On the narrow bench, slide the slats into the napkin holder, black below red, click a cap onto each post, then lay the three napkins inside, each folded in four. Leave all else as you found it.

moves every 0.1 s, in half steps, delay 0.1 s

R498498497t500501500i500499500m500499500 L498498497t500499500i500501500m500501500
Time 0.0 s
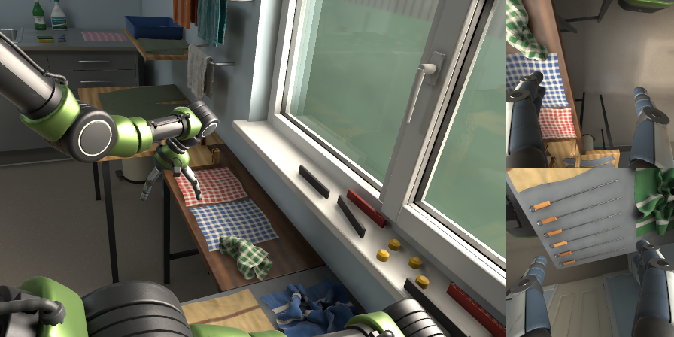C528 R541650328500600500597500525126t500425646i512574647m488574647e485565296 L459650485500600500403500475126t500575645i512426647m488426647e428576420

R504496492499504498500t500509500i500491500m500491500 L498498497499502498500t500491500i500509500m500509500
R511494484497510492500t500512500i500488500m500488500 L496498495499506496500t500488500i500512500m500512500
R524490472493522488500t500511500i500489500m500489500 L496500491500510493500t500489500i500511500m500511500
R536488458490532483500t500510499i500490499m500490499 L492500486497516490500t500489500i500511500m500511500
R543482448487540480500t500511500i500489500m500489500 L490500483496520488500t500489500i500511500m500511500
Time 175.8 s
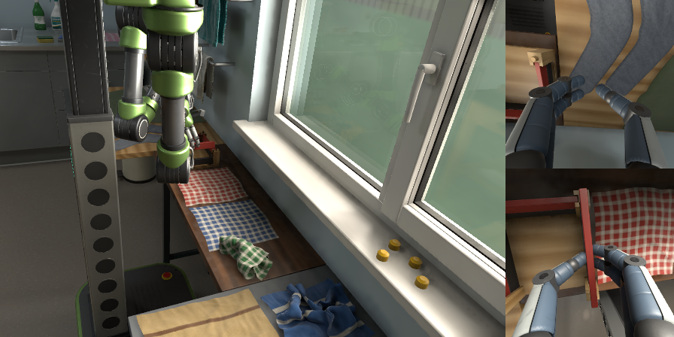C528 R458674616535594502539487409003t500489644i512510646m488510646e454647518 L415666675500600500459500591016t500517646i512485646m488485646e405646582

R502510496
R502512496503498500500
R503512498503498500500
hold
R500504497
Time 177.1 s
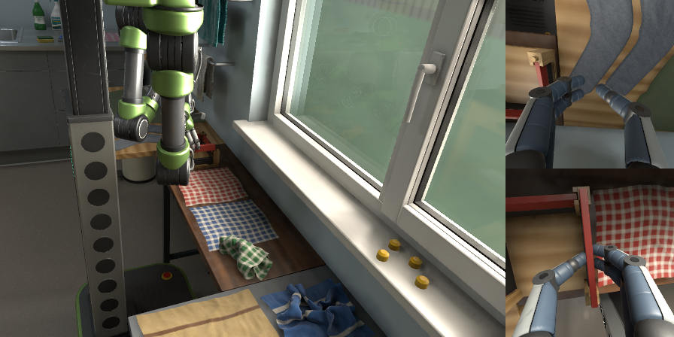C528 R458677616534594503540489409003t500489644i512510646m488510646e455647516 L415666675500600500459500591016t500517646i512485646m488485646e405646582

R499510498
R499512498
R499514498
R500516497
R500516497
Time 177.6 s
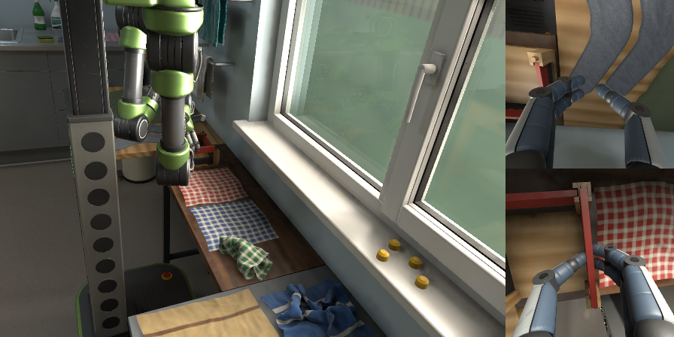C528 R458679616534594503540489409003t500489644i512510646m488510646e455647516 L415666675500600500459500591016t500517646i512485646m488485646e405646582

R500514497
R500514497
R500514497
R499516498
R499516498
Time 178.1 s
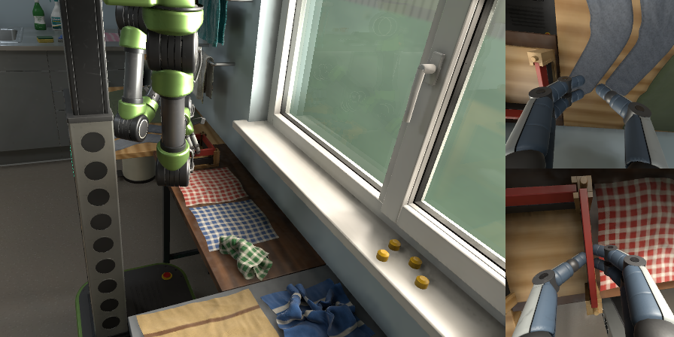C528 R458682616534594503540489409003t500489644i512510646m488509646e455648515 L415666675500600500459500591016t500517646i512485646m488485646e405646582

R499516498
R500514497
R500514497
R500512497
R499510498
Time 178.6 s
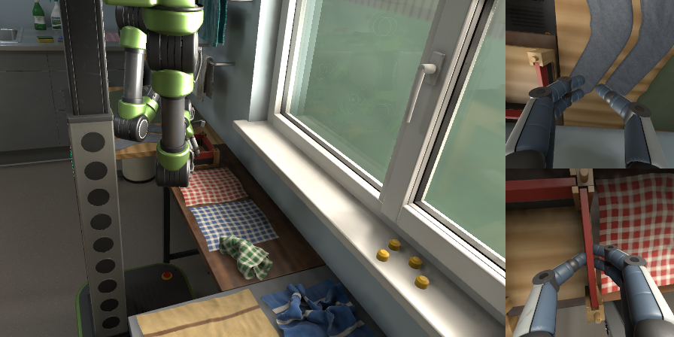C528 R458685616534594504540489409003t500489644i512510646m488510646e455648514 L415666675500600500459500591016t500517646i512485646m488485646e405646582

R499498498
R500498497
hold
hold
hold
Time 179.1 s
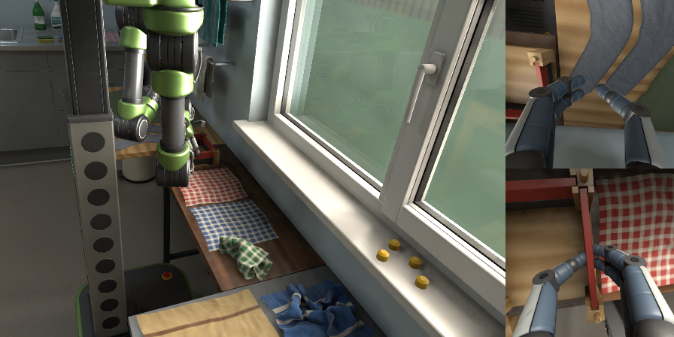C528 R458685616534594503540489409003t500489644i512510646m488509646e455648514 L415666675500600500459500591016t500517646i512485646m488485646e405646582

hold
Rt500519491i500480489m500481490
Rt500507497i500493497m500493497
Rt500499500i500501500m500501500
Rt500498500i500502500m500502500
Rt500497500i500503500m500503500
R499500498t500496500i500504500m500504500
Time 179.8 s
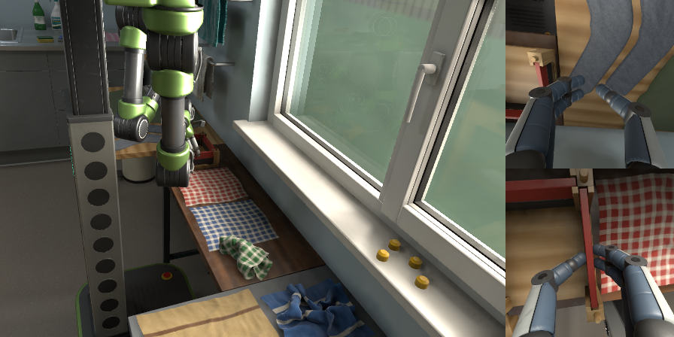C528 R458685616534594503540489409008t500487645i512512646m488511646e455648514 L415666675500600500459500591016t500517646i512485646m488485646e405646582

Rt500494500i500506500m500507500
hold
hold
hold
hold
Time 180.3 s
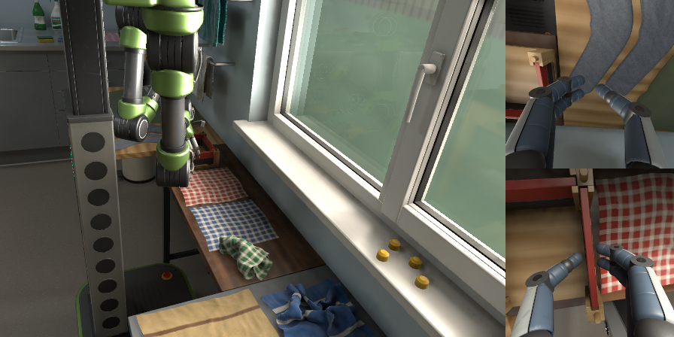C528 R458685616534594503540489409021t500480645i512518646m488519646e455648514 L415666675500600500459500591016t500517646i512485646m488485646e405646582

hold
R500478497t500490500i500510500m500509500 L499498498
R500452497t500489500i500512500m500511500 L498498501
R509416498499500496500 L496498505
R520390497498500491500 L495498506
R542378493496502485500 L493498508
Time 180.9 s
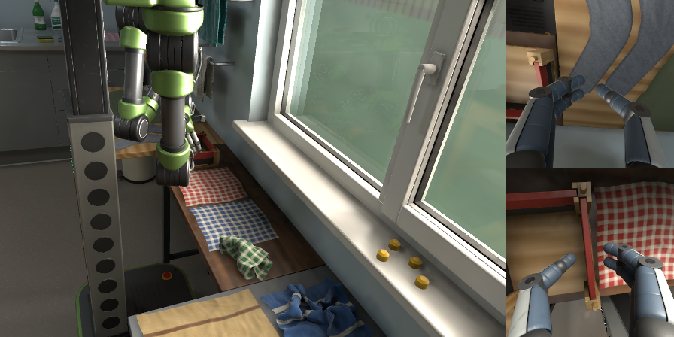C528 R459677616534594504540489409042t500470645i512529646m488529646e455648515 L415666675500600500459500591016t500517646i512485646m488485646e405646582

R562376489497504480500 L492498509
R575380486496504475500 L493498510
R579382485495504474500 L493496510
R584384485495502474500 L494496509
R586388485498500474500 L493496508
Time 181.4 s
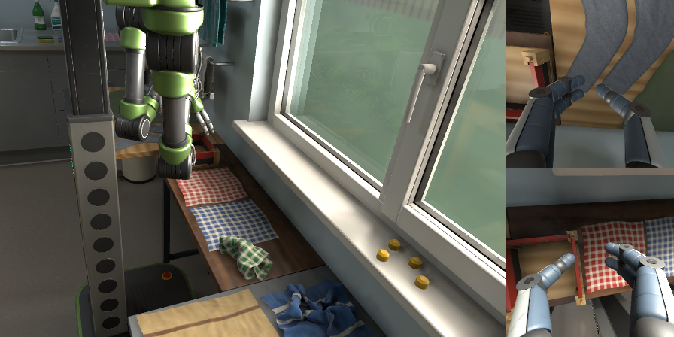C528 R472654615547588501537481409044t500469645i512530646m488530646e455646523 L414666678500600500459500591016t500517646i512485646m488485646e406646584

R594404485508492477500 L493498508
R601426484520484483500 L493498508
R596454485530478490500 L494498509
R586474488539476498500 L494496509
R570488487545478504500 L493496508
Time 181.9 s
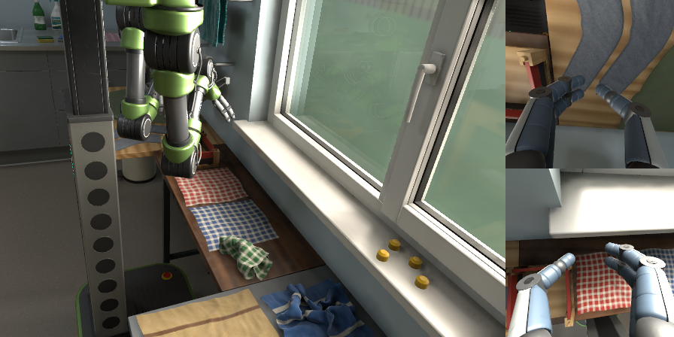C528 R491638613557581514542486410044t500469645i512530646m488530646e458646526 L412666680500600500459500591016t500517646i512485646m488485646e407647586

R559494485549484508500 L493498508
R550494480550492513500 L493498508
R546492475549498516500 L492498509
R546490468546504518500 L492496509
R550486463546510521500 L493496510
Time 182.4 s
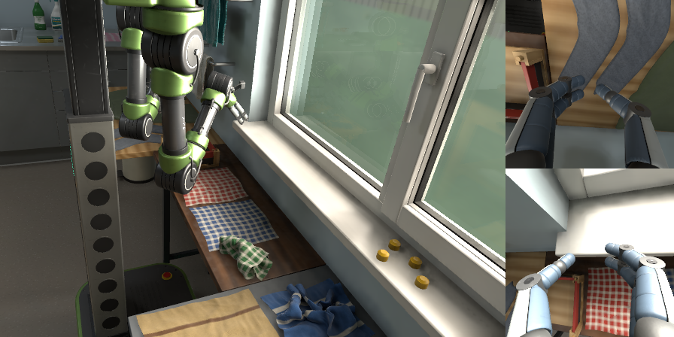C528 R502636611548576543549518415044t500469645i512530646m488530646e458648509 L411666682500600500459500591016t500517646i512485646m488485646e408647589

R550484457544514522500 L494498509
R554482452542518523500 L494498509
R556482448541522524500 L493498508
R559482443538526524500 L492498509
R563480437538528524500 L492498509
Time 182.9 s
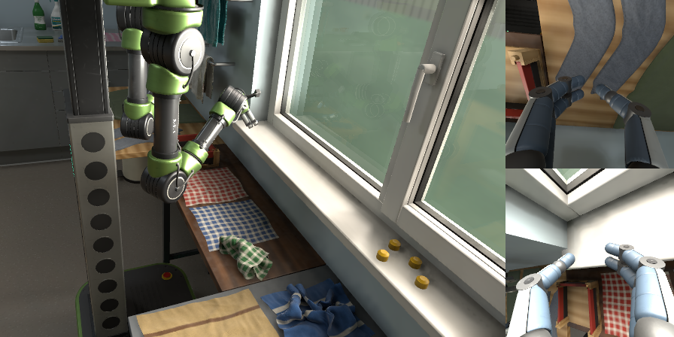C528 R512633603542568560535549420044t500469645i512530646m488530646e451648497 L410665684500600500459500591016t500517646i512485646m488485646e409647591

R567482432535530524500 L493498510
R570482427534532525500 L493498510
R575482421532532526500 L493498510
R582484413531534524500 L494498509
R582486413528532524500 L494498509
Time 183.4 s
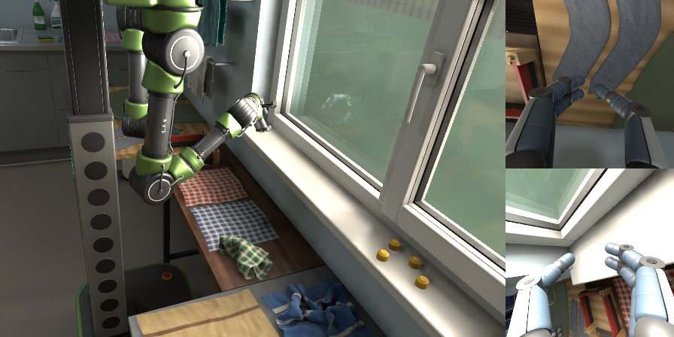C528 R526629590543561566509570430044t500469645i512530646m488530646e443647493 L409665686500600500459500591016t500517646i512485646m488485646e409648593

R562492433520524517500
R534494459
hold
L497498500
hold
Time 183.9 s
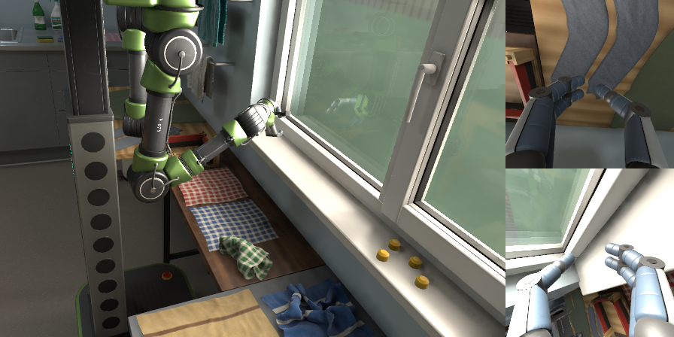C528 R536628580546558567493578438044t500469645i512530646m488530646e440647495 L408665687500600500459500591016t500517646i512485646m488485646e409648594

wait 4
L500498497
hold
hold
hold
R529498466505510506500 L497500502
R558496434511518514500 L495498506
R582496403512524519500 L494498509
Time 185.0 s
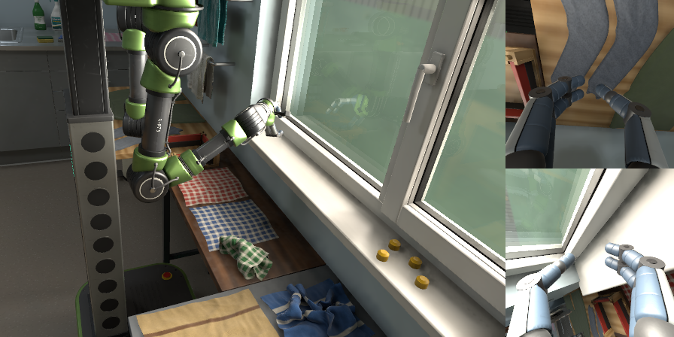C528 R537628579546558567493578438044t500469645i512530646m488530646e440647495 L408665687500600500459500591016t500517646i512485646m488485646e409648594

R588500391510524520500 L494498509
R589504385504522519500 L494498509
R585508383497520520500 L494498509
R580510380492518519500 L493498510
R575514376484516519500 L493498510
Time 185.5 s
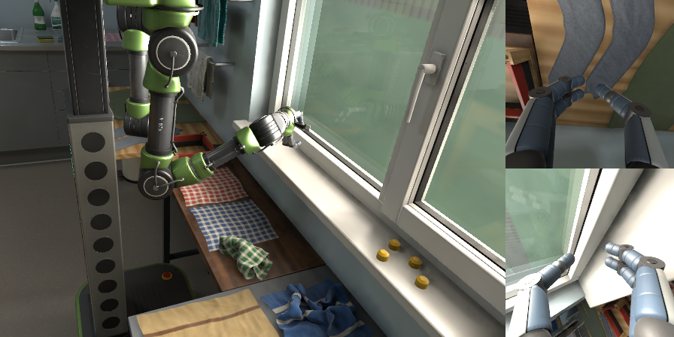C528 R554628559548561563473579445044t500469645i512530646m488530646e446648502 L407665689500600500459500591016t500517646i512485646m488485646e410648597

R569516373480514520500 L492498509
R564518372478512521500 L492498509
R557518369477512522500 L492498509
R550518367476514525500 L492498509
R545516364475514526500 L492498509
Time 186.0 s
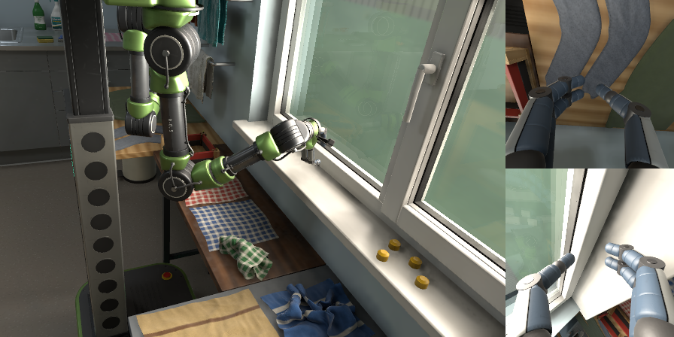C528 R568632535544574551458567439044t500469645i512530646m488530646e463648503 L406664691500600500459500591016t500517646i512485646m488485646e410648599

R538514361473516528500 L493498510
R533510360474516529500 L493498510
R527506360474518529500 L493498510
R521502359476518531500 L493498510
R519500358476520531500 L493498510
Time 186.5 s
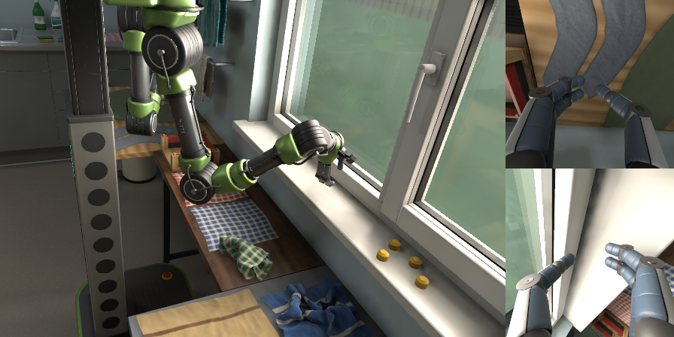C528 R576635508533588534441547435044t500469645i512530646m488530646e480645497 L405664693500600500459500591016t500517646i512485646m488485646e410648601

R515496356477520532500 L493498510
R512492356478522531500 L492498509
R510486357480522533500 L493498510
R509484358481524532500 L493498510
R511480359481524532500 L491498512
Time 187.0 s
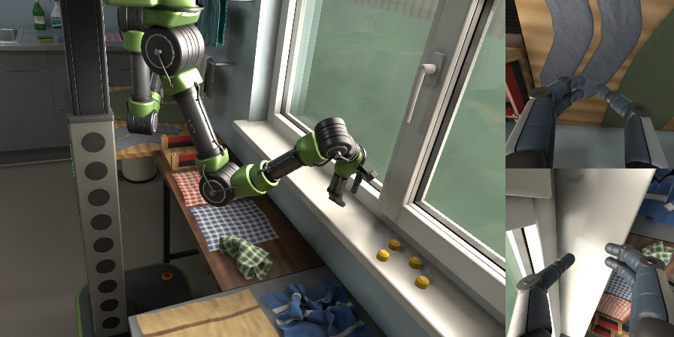C528 R579635479517597516425523439044t500469645i512530646m488530646e495638486 L404664695500600500459500591016t500517646i512485646m488485646e410648603

R517482360483526530500 L491498512
R529486363483526528500 L491498512
R541496369485524524500 L493500510
R557510387486520515500 L492500509
R567524409488516507500 L493500508
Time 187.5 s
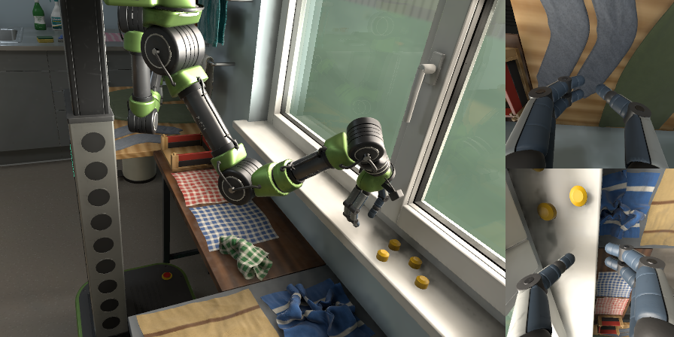C528 R584633451498600504413500451044t500469645i512530646m488530646e508627474 L403664698500600500459500591016t500517646i512485646m488485646e410648606

R564532439490510500500 L493498508
R554532462492506496500
R534522482 L495500506
R518512494
hold
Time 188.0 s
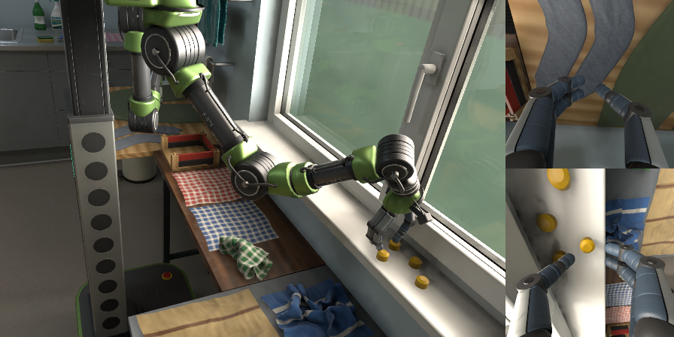C528 R595638438495600499409495458044t500469645i512530646m488530646e515620470 L402663699500600500459500591016t500517646i512485646m488485646e410648607

hold
hold
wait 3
R495498504
hold
L497502502
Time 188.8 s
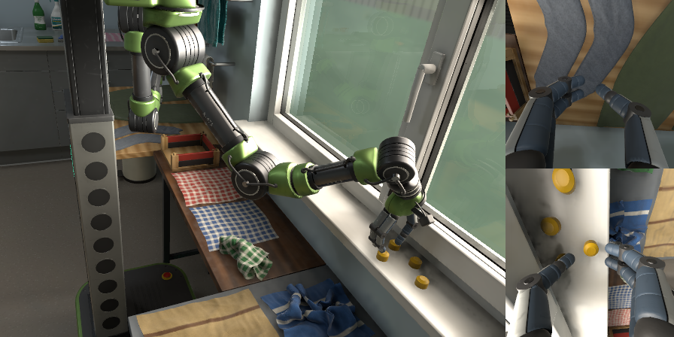C528 R597639438496600498409496458044t500469645i512530646m488530646e515620470 L402664699500600500459500591016t500517646i512485646m488485646e410648607

hold
hold
L497500500
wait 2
R496504501
R496510501
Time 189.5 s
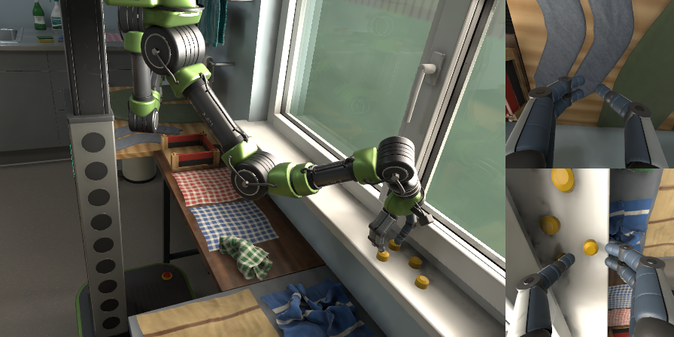C528 R596639439496600498409496458044t500469645i512530646m488530646e515620470 L402664699500600500459500591016t500517646i512485646m488485646e410648607

R497520500
R497528500
R496532498
R496532498
R496526498
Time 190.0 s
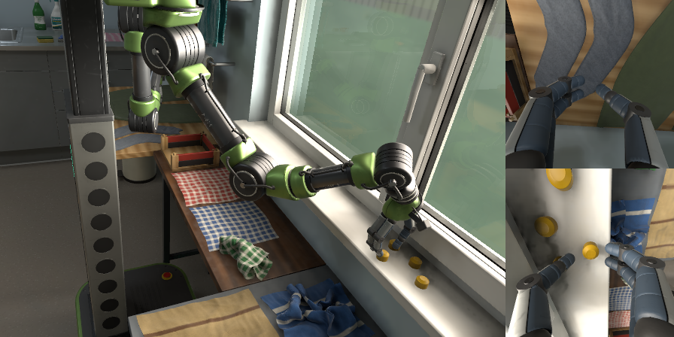C528 R596643438496600498409496458044t500469645i512530646m488530646e513621471 L402664699500600500459500591016t500517646i512485646m488485646e410648607

R497520500
hold
hold
hold
hold
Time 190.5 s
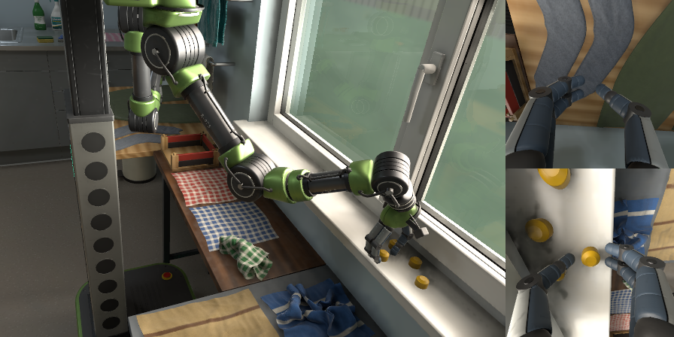C528 R596647438496600498409496458044t500469645i512530646m488530646e512623471 L402664699500600500459500591016t500517646i512485646m488485646e410648607

Rt500503500i500497500m500496500
Rt500511500i500489500m500488500
Ri500489500
Rt500511500i500489500m500488500
Rt500507500i500492500m500497500
Rt500507498i500495499m500494498
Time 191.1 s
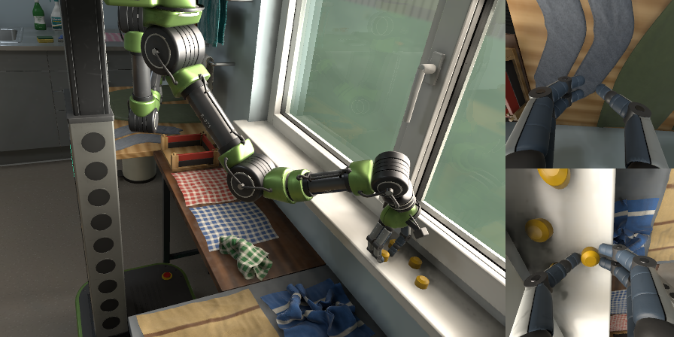C528 R596647438496600498409496458023t500479645i512520646m488519647e512623471 L402664699500600500459500591016t500517646i512485646m488485646e410648607

Rt500518492i500488495m500484493
Rt500524487i500483492m500478490
Rt500518491i500488494m500482492
Rt500519492i500486495m500478492
hold
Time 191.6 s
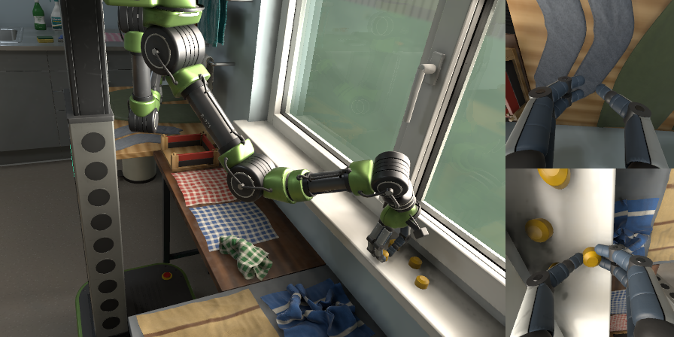C528 R596647438496600498409496458017t500483643i512516645m488519646e512623471 L402664699500600500459500591016t500517646i512485646m488485646e410648607

hold
R497476500 L495500504
R495452504 L495500506500498500500
R481428524500500497500 L492498509
R464418552501496494500 L488498511
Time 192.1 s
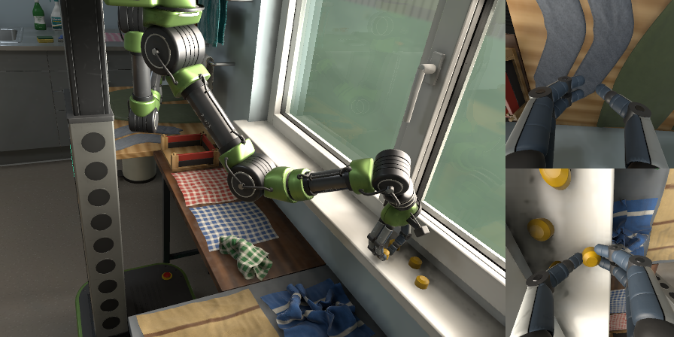C528 R596645438496600498409496458017t500483644i512515645m488519647e513622471 L402664699500600500458500591016t500517646i512485646m488485646e410648607

R445430584501494492500 L487498512500498500500
R432448606502492489500t500521491m500477491 L486498515500496500500
R426468621502490489500t500524488i500484493m500475489 L486498515
R427480630502488489500t500527486i500481492m500473487 L486498515
R434488635503484490500t500528486m500472487 L488498514500498500500
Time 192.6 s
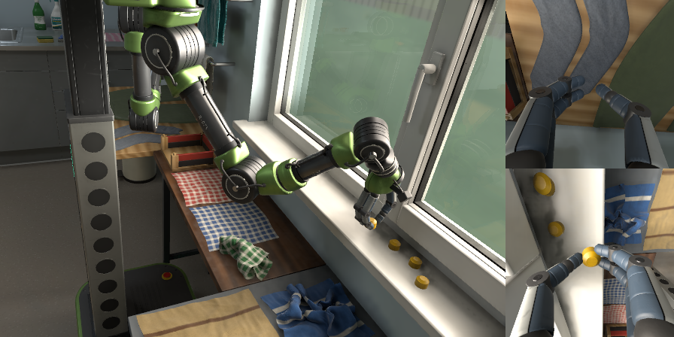C528 R587633453502600498411501455017t500483644i512515645m488519647e508628477 L400663702500600500457500590016t500517646i512485646m488485646e410648610

R439494639502482493500 L488498514500498500500
R443500641504480495500 L488496514500496500500
R446504641503478498500 L487496512
R446506641504476499500 L487496512
R446508638504476499500 L487498512500498500500
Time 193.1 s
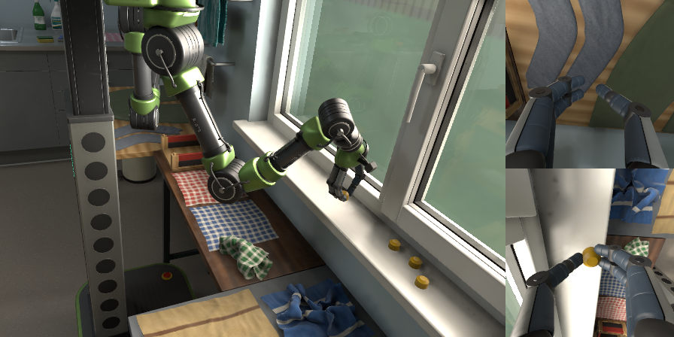C528 R575632480508600500417507445016t500483644i512515645m488519647e498638490 L398663705500600500455500589016t500517646i512485646m488485646e410648613

R443508638504474499500 L487498512500496500500
R442510636503474500500 L487496512
R439510636503472500500t500525488i500482493 L487496512
R438512634503472500500t500526487i500482492 L488496514500498500500
R436512631503470500500t500527486i500481492m500471486 L488496514500498500500
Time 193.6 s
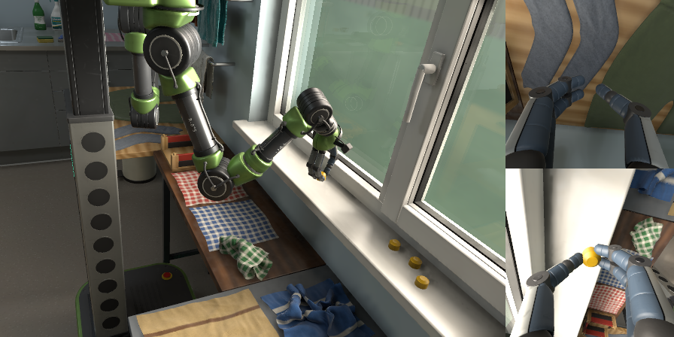C528 R564633507508600503428508431016t500483644i512515645m488519647e489642500 L395662707500600500453500588016t500517646i512485646m488485646e409647616

R433512631502470503500 L487496512500496500500
R426512628502468503500 L487496512
R422510626501466504500 L487496512
R419510621501466504500 L488496511502498499500
R415510619501464504500 L488496511502496499500
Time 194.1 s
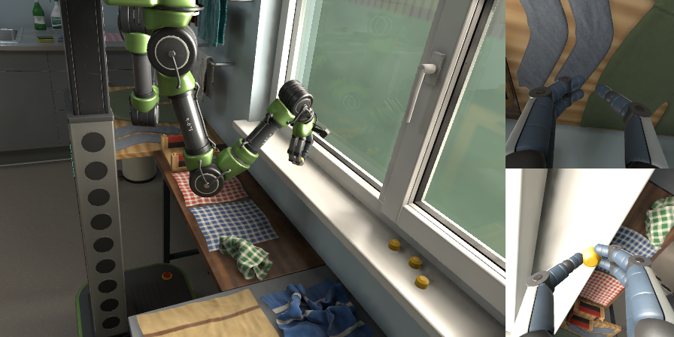C528 R551636533506600505444507418016t500483644i512515645m488519647e480645507 L393662710500600500452500587016t500517646i512485646m488485646e409647619

R411510617500464503500 L488496511
R405510614500462503500 L487496512
R402510609500462503500 L487496512500498500500
R398510604498462504500 L487496512500498500500
R393510601498460504500 L488496511500496500500
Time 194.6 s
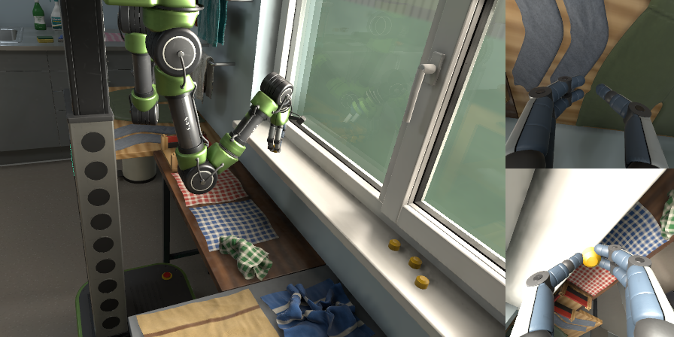C528 R533638557503600504466505406016t500483644i512515645m488519647e473646512 L391661713500600500450500587016t500517646i512485646m488485646e408646622

R388508597497460502500 L488496511
R384508592497458502500 L488496511500496500500
R381508587497458502500 L488494511
R377508583497456502500 L488494511
R375510579497456502500 L488494511500498500500
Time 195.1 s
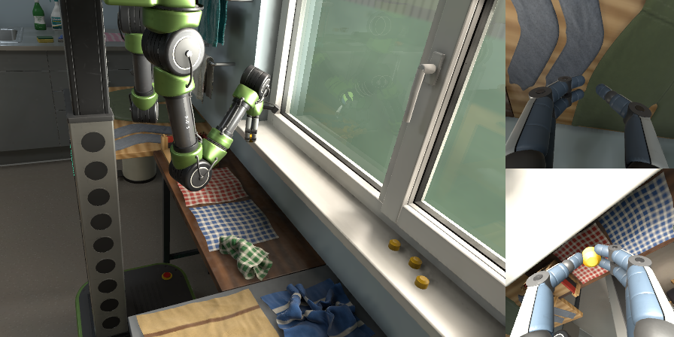C528 R511640576501600502492502400016t500483644i512515645m488519647e467647515 L389661716500600500448500585016t500517646i512485646m488485646e407646625

R374512575496456501500 L488496511500496500500
R371516572496454501500 L488496511
R371520567496454501500t500526487m500470485 L488496511
R368524564496454501500 L488496511500498500500
R369532561497454500500 L488496511500498500500
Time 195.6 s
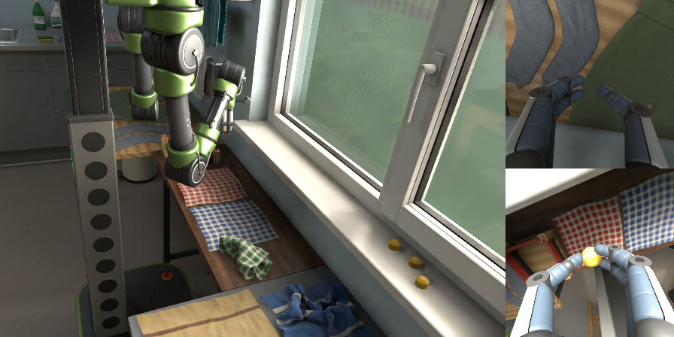C528 R486643591501600498523498403016t500483644i512515645m488519647e463647519 L387660718500600500446500584016t500517646i512485646m488485646e407645628

R369540559497456500500 L488494511500496500500
R371550555497456500500 L488494511
R374560549497458500500 L488494511
R377570543497458500500 L488496511502498499500
R382580536499460498500 L488496511502498499500
